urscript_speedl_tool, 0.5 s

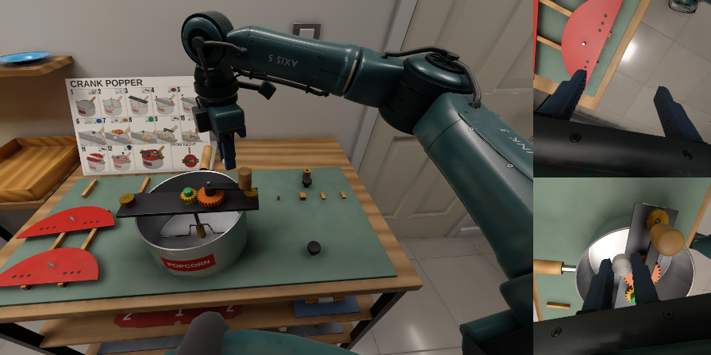R -79 262 362, 1 100 -1, 46 -1 -89, 21. L -427 281 160, 1 100 0, 31 0 -95, 78. Base. Head -13 41. Camera 1314, 0 65 76, 100 0 0

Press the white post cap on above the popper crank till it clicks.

speedl(in_tool([-0.122, 0.040, -0.002, 0.00, 0.00, -0.07]), a=5) # right
rq_move(254) # right
speedl(in_tool([0.000, 0.000, 0.000, 0.00, 0.00, 0.00]), a=5) # left
rq_move(75) # left
set_base([0.000, 0.000, 0.000])
set_head([0.00, 0.00])
